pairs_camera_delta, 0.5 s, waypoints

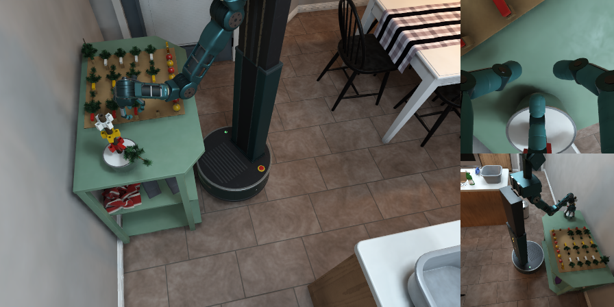R -435 -191 1365, 0 41 91, 66 69 -31, 38, tips 0 -27 152, 24 14 153, -24 14 153. Base. Camera 2048, 2 -53 -85

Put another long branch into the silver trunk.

position x=-39 y=-99 z=+122 rotation rx=-8.7 ry=+4.5 rz=+24.6 grip=-1 thumb thumb_x=+0 thumb_y=+0 thumb_z=+0 index index_x=+0 index_y=+0 index_z=+0 middle middle_x=+0 middle_y=+0 middle_z=+0
